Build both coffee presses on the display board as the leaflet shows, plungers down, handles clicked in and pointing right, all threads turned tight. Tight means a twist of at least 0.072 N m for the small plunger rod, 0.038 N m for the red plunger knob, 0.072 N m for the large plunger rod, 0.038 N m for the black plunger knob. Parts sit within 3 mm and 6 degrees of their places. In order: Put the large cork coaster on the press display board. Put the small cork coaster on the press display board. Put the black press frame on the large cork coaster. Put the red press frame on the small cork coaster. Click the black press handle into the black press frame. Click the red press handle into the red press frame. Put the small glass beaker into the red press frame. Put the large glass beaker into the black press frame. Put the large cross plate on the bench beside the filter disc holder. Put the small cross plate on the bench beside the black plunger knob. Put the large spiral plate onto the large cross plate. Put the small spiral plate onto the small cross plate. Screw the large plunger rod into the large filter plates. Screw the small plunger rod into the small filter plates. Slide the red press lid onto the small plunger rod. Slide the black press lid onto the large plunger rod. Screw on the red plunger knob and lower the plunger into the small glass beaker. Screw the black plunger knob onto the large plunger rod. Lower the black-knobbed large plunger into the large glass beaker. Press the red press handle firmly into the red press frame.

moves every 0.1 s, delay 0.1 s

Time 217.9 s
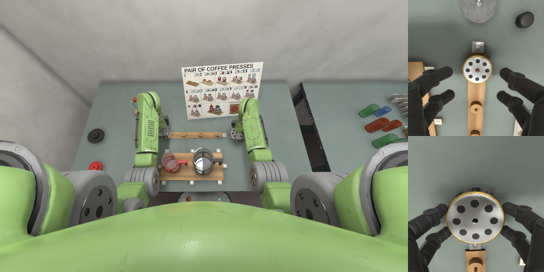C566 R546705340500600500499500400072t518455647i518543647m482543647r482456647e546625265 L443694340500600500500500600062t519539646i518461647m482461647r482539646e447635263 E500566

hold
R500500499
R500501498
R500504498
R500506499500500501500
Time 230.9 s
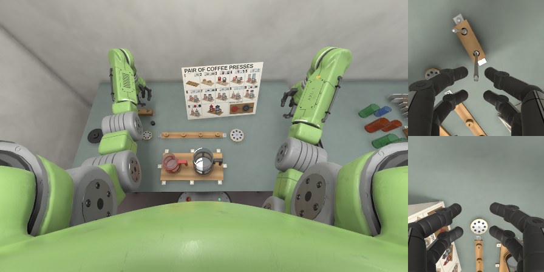C566 R591649342500600500499500400037t518473646i518527646m482527646r482473646e561603273 L417677376500600499550501586021t518518647i518481647m482481646r482519647e434612301 E500566

L500529498
L500520498
L500509498
hold
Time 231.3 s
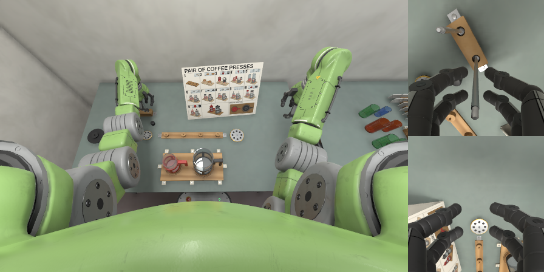C566 R591649342500600500499500400037t518473646i518527646m482527646r482473646e561603273 L417688376500600499550501586021t518518647i518481647m482481647r482519647e434614301 E500566

L500499499
hold
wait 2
L501499498t500497500i500503500m500503500r500497500
Lt500495500i500505500m500505500r500495500
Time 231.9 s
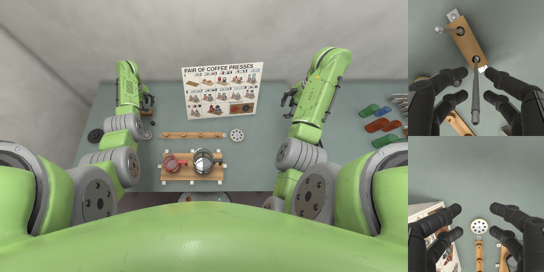C566 R591649342500600500499500400037t518473646i518527646m482527646r482473646e561603273 L417688376500600500550500586021t518518647i518481647m482481647r482519647e434615301 E500566

Lt500495500i500505500r500495500
Lt500495500i500505500m500505500r500495500
Lt500495500i500505500m500505500r500495500
L500499499t500495500i500505500m500505500r500495500
